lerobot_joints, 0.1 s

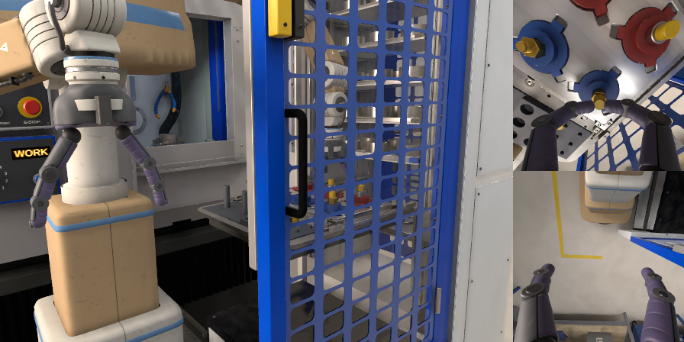R joints 21 -7 -43 93 24 -115 -69, 339 -66 183, 0 0 -100, 0 100 0, 126, tips 0 -74 146, 0 74 147. L joints -17 82 -41 92 -31 -10 -49, 134 567 62, 1 2 -100, 74 68 3, 12, tips 0 16 129, 0 -13 129. Torso joints 739. Base. Camera 833 -186 304, -80 58 -17, 59 81 -2
{"right_j1.pos": 21.0, "right_j2.pos": -6.5, "right_j3.pos": -43.3, "right_j4.pos": 93.1, "right_j5.pos": 24.0, "right_j6.pos": -114.7, "right_j7.pos": -69.2, "right_grip.pos": 100, "right_thumb_x.pos": 0.0, "right_thumb_y.pos": -74.4, "right_thumb_z.pos": 146.1, "right_index_x.pos": 0.0, "right_index_y.pos": 73.6, "right_index_z.pos": 146.7, "left_j1.pos": -17.1, "left_j2.pos": 82.3, "left_j3.pos": -41.3, "left_j4.pos": 91.8, "left_j5.pos": -30.7, "left_j6.pos": -10.2, "left_j7.pos": -49.0, "left_grip.pos": 9, "left_thumb_x.pos": 0.0, "left_thumb_y.pos": 15.8, "left_thumb_z.pos": 129.1, "left_index_x.pos": 0.0, "left_index_y.pos": -12.6, "left_index_z.pos": 129.4, "t1.pos": 738.7, "forward.pos": 0.0, "left.pos": 0.0, "turn_left.pos": 0.0}

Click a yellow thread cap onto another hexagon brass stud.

{"right_j1.pos": 21.0, "right_j2.pos": -6.6, "right_j3.pos": -43.4, "right_j4.pos": 93.1, "right_j5.pos": 24.0, "right_j6.pos": -114.8, "right_j7.pos": -69.1, "right_grip.pos": 100, "right_thumb_x.pos": 0.0, "right_thumb_y.pos": -74.4, "right_thumb_z.pos": 146.1, "right_index_x.pos": 0.0, "right_index_y.pos": 73.6, "right_index_z.pos": 146.8, "left_j1.pos": -17.4, "left_j2.pos": 82.9, "left_j3.pos": -41.4, "left_j4.pos": 92.5, "left_j5.pos": -30.4, "left_j6.pos": -10.2, "left_j7.pos": -48.4, "left_grip.pos": 0, "left_thumb_x.pos": 0.0, "left_thumb_y.pos": 11.8, "left_thumb_z.pos": 127.9, "left_index_x.pos": 0.0, "left_index_y.pos": -6.5, "left_index_z.pos": 127.5, "t1.pos": 738.4, "forward.pos": 0.0, "left.pos": 0.2, "turn_left.pos": 0.0}
